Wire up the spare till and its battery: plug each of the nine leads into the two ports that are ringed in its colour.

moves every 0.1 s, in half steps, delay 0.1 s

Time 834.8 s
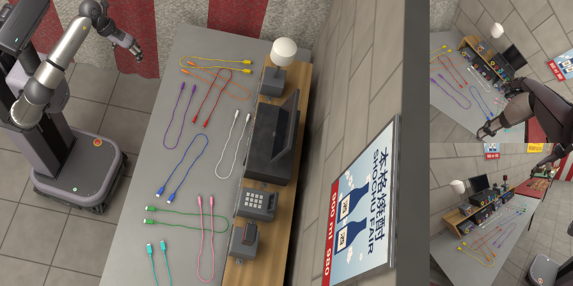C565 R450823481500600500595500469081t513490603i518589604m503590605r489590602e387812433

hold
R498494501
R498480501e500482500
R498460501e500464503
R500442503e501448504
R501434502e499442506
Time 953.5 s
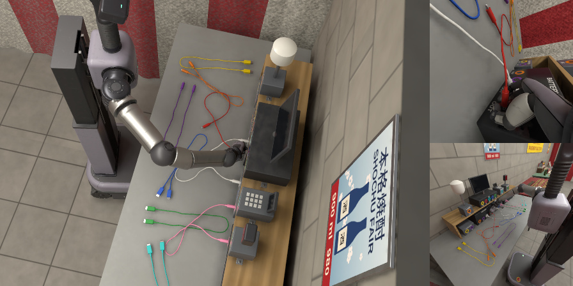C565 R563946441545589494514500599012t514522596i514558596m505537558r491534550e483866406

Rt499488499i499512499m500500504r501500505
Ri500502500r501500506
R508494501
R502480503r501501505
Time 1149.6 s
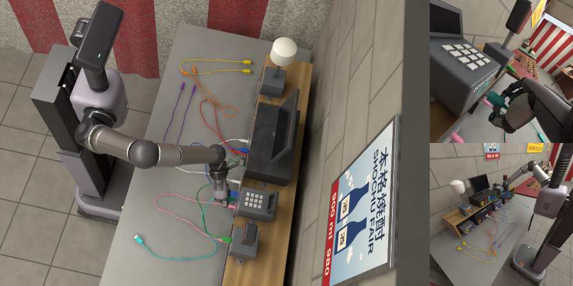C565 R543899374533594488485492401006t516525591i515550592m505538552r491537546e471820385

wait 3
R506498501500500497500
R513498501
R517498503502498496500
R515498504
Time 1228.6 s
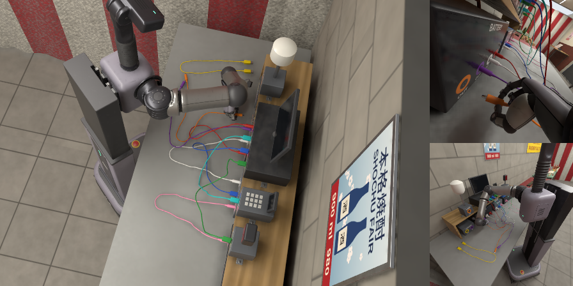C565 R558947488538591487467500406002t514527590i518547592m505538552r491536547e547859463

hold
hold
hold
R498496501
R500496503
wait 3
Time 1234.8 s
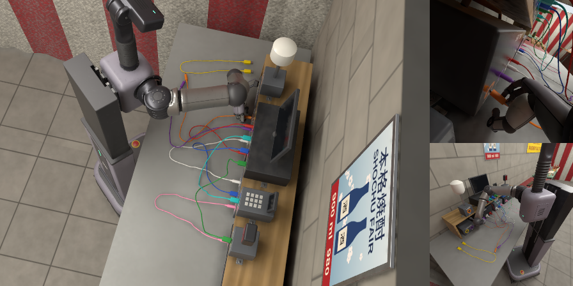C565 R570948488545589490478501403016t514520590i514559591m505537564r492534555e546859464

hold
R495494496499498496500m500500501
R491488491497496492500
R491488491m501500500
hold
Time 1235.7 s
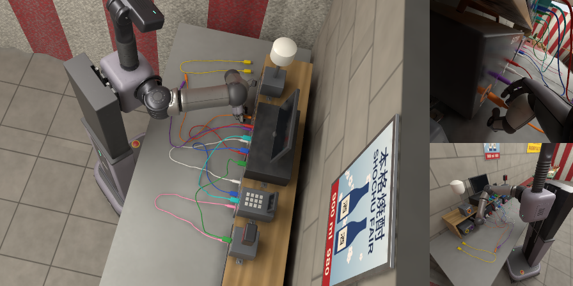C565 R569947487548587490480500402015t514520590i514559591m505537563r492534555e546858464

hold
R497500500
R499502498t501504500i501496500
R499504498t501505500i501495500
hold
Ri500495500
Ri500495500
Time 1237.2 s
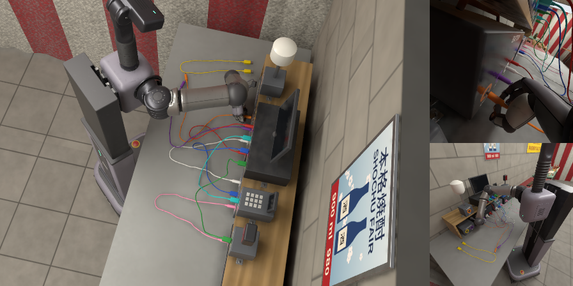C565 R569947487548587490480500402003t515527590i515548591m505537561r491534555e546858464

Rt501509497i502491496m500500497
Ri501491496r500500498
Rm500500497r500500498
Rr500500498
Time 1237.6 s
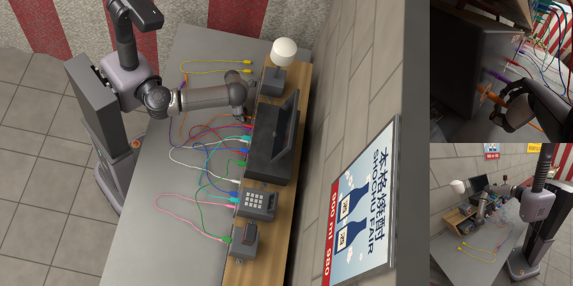C565 R569947487548587490480500402002t515528590i518548592m505537558r492534552e546858464

hold
Ri501491495m500500498r500500498
Rt501511494i502488493m500500498r500501498
R500494500501500502500t502520488i504481486
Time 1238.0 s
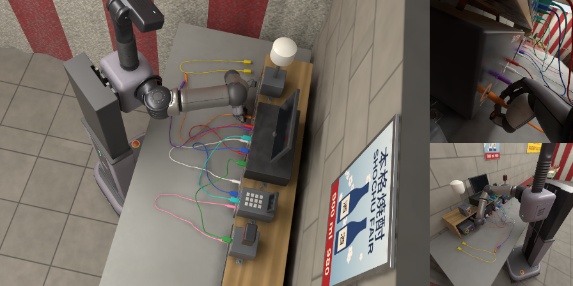C565 R569947487548587490480500402002t515528590i516548592m505537556r492534550e546858464

R502492499501500504500t504526481i506476479m500501498
R507492500r500501499
R512494503t504526482i506476479
R518494504t504525483m500500499r500501499
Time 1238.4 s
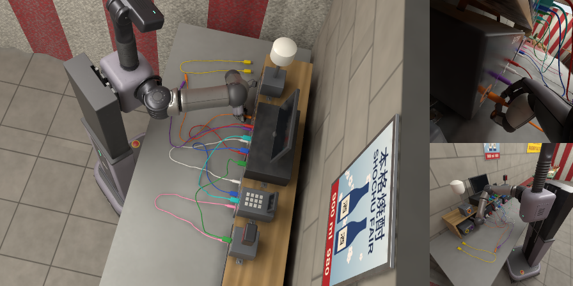C565 R569947487546588491480500402000t515530589i516547591m505538554r491535548e547858463

R522496504r500501499
hold
R520498503
hold
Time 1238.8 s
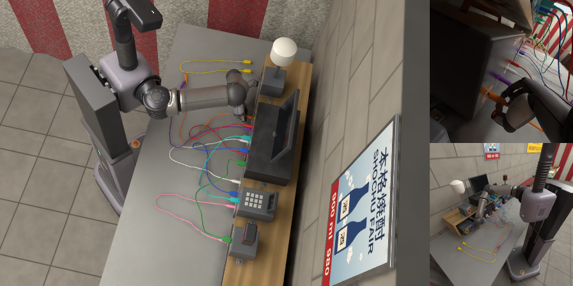C565 R570946487545589490480500402000t514531589i515548591m505538553r491537547e546858463

hold
hold
R518502501
R520504500
R520502503
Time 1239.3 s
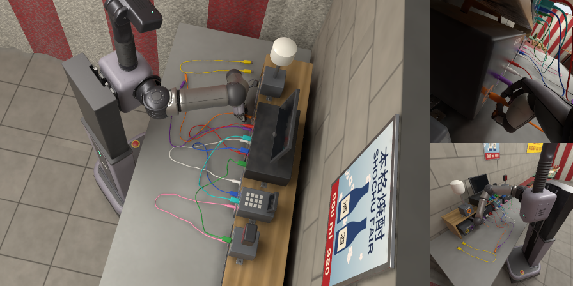C565 R570947487546589490480500402000t514531588i515548591m505538552r491537547e546858463

R520498503
R517498503i507474477
R515498497
R515500494
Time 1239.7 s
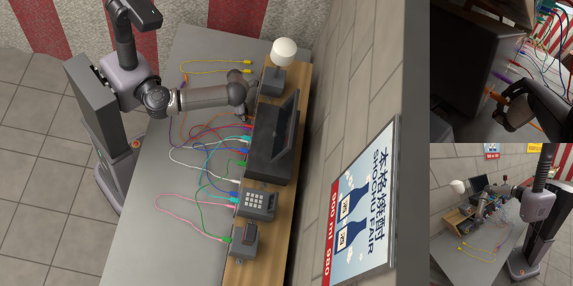C565 R570947487545589490480500402000t513532587i515548592m505538552r491537547e546858464

R514502492
R512500496
R508496501
R508494501
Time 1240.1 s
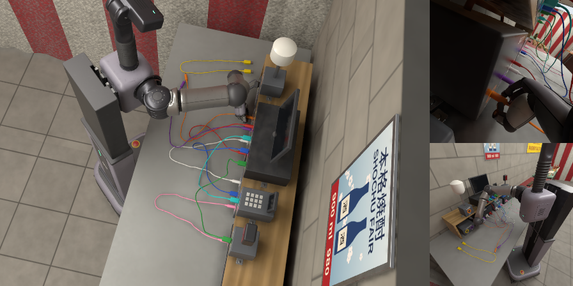C565 R571948487546589491480500402000t513533587i515548592m505538552r491537547e547859463

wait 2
R501496502
R497498502
R496498501
hold
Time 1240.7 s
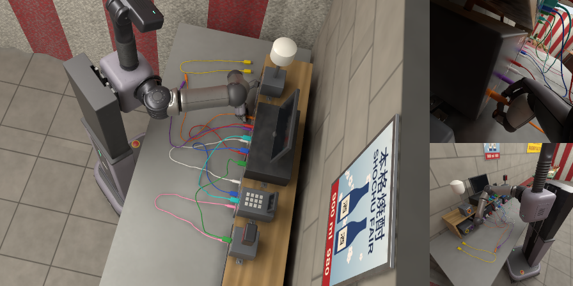C565 R571948487546588491480500402000t514533587i515548592m505538552r491537547e547859464

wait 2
Rt505522485
Rt503515491i505480484m500499502r500499501
Rt501501501i501496495m500499503r500497505
Rt500490503i499509499m500498507r500499505
Rt500487504i499511499m500499509r500498507
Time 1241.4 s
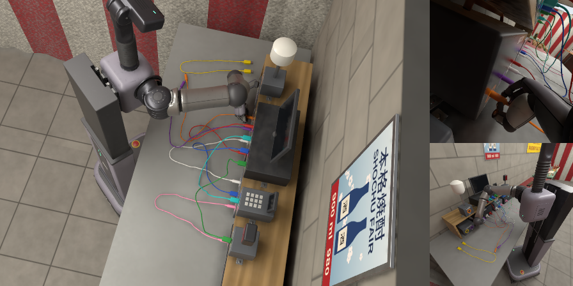C565 R571948487546588491480500402000t514531588i515549593m505537554r491535550e547858463

Rt500486503i499510499m500500509r500499506
Rt500494501r500499506
Ri500501500m500501505
R496500501i500499500m500501505r500500501
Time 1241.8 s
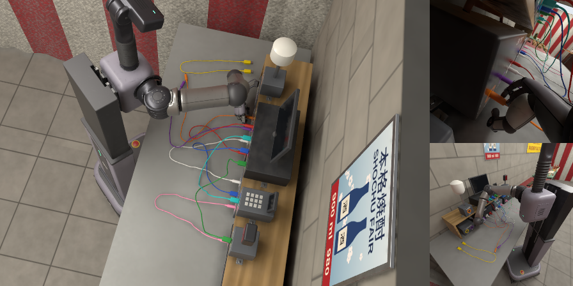C565 R571947487546588491480500402017t514519591i514560591m505536561r492533556e547858464

R486484501t500501499
R469464505i500499500m499501504r500500499
R444440511r500500498
R419420517m500500498
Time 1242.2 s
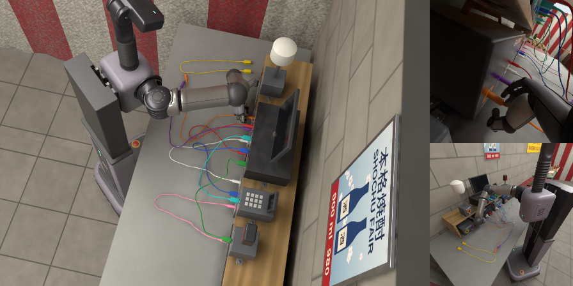C565 R569945487546588490480500402016t514520590i514559591m505537565r492533557e547857463

R398410520500496500500
R387410525500488500500e494454502
R382424542500458500500m500500498
R380444560499424498500
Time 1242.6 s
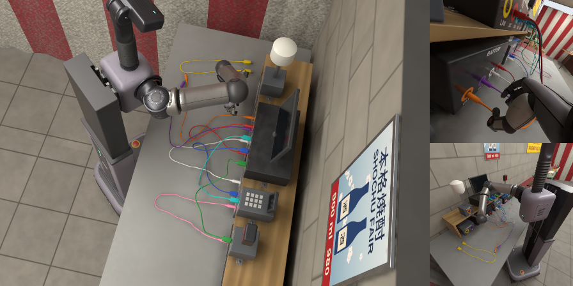C565 R556933491546588492482500402015t514520590i514559591m505537564r492533556e546849462

R387466575499390498500
R393482588499370498500
R400494593499358498500
R404498600500354500500
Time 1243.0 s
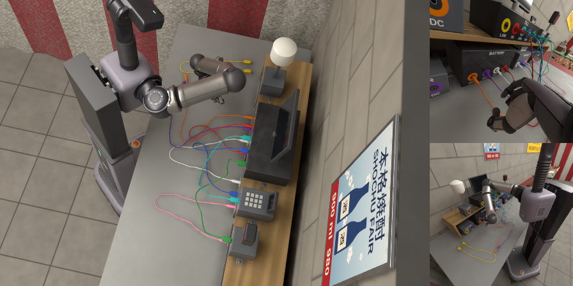C565 R539926502545588514530500405015t514520590i514559591m505537562r492533556e543843472

R407500610500352500500
R412500616500352500500e466466545
R413508615500352500500
R418518604502352499500
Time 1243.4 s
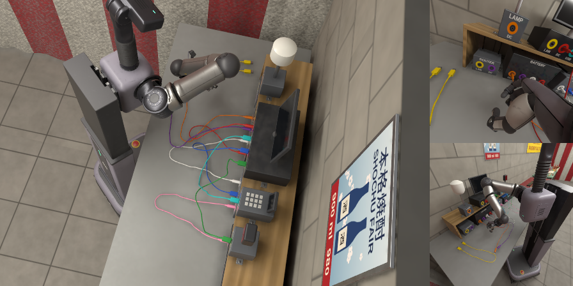C565 R524926520522588542589500454015t514520590i514559591m505537562r492533556e537838483

R425548580502354499500
R432578552502364499500
R445590533500398500500
R456584525500436500500
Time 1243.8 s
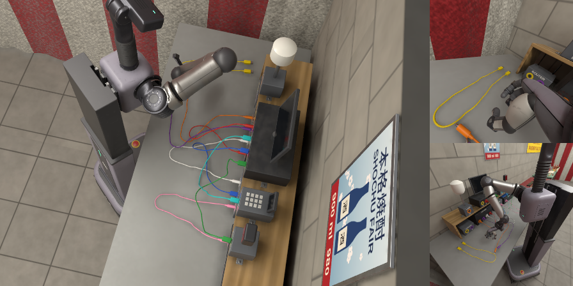C565 R511932535486588546596499529015t514520590i514559591m505537562r492533556e535836485

R471558518500468500500
hold
hold
hold
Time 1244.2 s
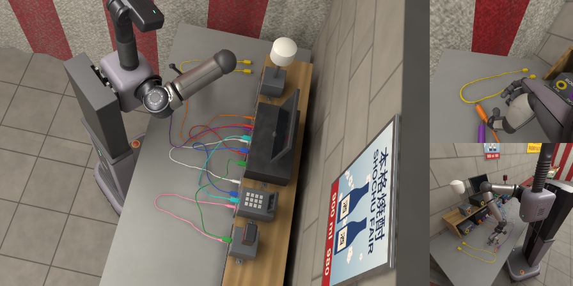C565 R505943538474588540583499555015t514520590i514559591m505537562r492533556e535844489

hold
hold
hold
R492512503500520500500
R483526507498540501500
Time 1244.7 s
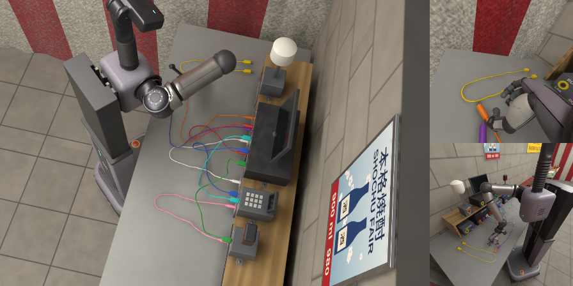C565 R505943538474588541584499555015t514520590i514559591m505537562r492533556e535845489

R473546510500562503500t500503499i500497499m500500499r500500499e477594546
R467556512498572501500t500500501i500499500m500499500r500501500
R471558511500558500500t500504499i500496499m500500499r500500499
R479552508500538500500t500502501i500498501m500500501r500500501
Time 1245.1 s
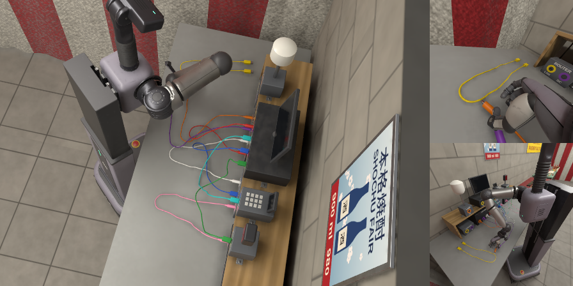C565 R502950540486587547596501527013t514521590i514557591m505536562r492534555e533855495

R489538505t501504500i501496500
Ri500496501
Rt500503500i500495500
Ri500495500
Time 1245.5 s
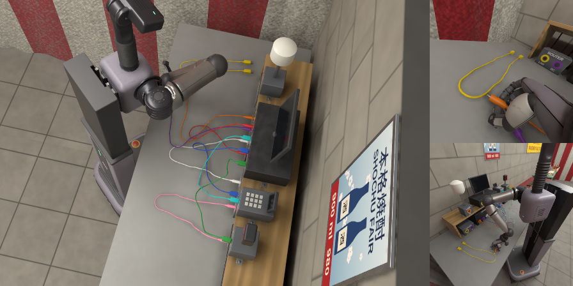C565 R501955541492587548599500515008t515525590i515553592m505537562r492534556e529865499

Rt500503500i501495500
Rt500498500i501495500
Rt499500500i500499500
Rt500504498i501495497m500500499r500500498
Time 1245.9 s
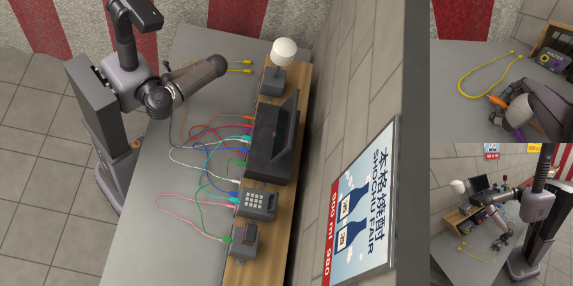C565 R501955541492587548599500515004t515526590i516549592m505537562r492534556e529865499

Rt500509497i501492496m500500497
Rt501510496i502491495r500500497
Rm500500497
Rm500500497r500500498
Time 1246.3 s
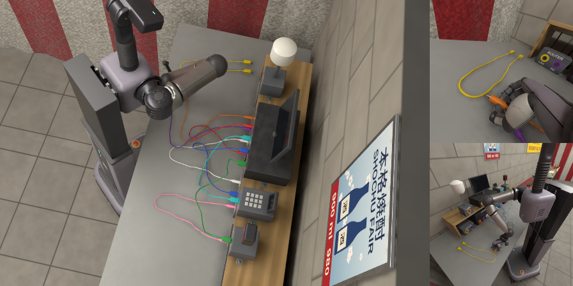C565 R501955541492587548599500515002t515527589i516547591m505537559r492534553e529865499

Ri500491496r500500498
Rm500500497r500500498
hold
Rm500500498r500500498
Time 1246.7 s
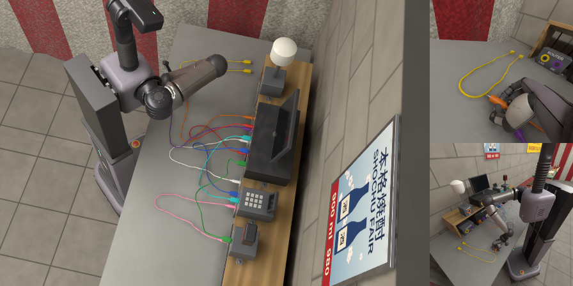C565 R501955541492587548599500515002t515527590i516547591m505537556r492534551e529865499

R499498498t501512495i502489494m500501498r500500498
R499480498t502520489i504482488r500501498
R500458500t503525483i505478481
R508434497500510500500t503524484i504479482r500501499
R519418489499524498500t503521488i504481486m500500498r500501498
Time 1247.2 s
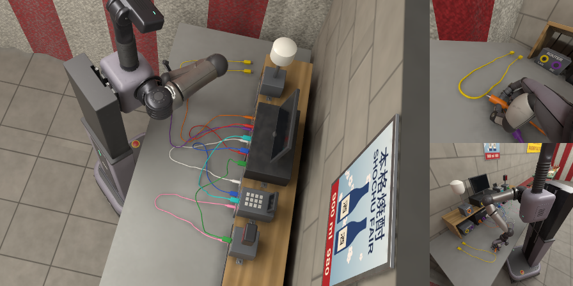C565 R501953541492587548599501515002t515528590i516547591m505538554r492534549e530864499

R540408473497554500500t502516492i503485490
R561404461497582500500t502512494i502488493r500501498
R575402453497604500500t503514493i503486492r500501499
R583402447496614501500t503517491i504484489e522452462
